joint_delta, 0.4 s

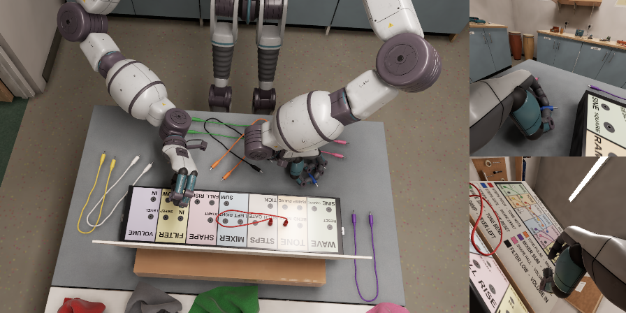R joints 32 42 -54 105 -73 -45 88, 726 -161 159, 92 -12 -37, 38 39 84, 12, tips 24 35 133, 26 81 135, 8 54 93. L joints 93 21 -133 97 72 -98 -130, 561 237 7, 46 41 -79, 65 -76 -2, 0, tips 24 -42 133, 27 -68 134, 9 -54 85. Torso joints 553. Base. Camera 1060 -17 1194, -43 0 -90, -6 100 3

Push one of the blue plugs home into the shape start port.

R499500499499500500501501t500500500i500500500m500500500 L527513510533514480500500t500496499i500502499m500499496 B500500500
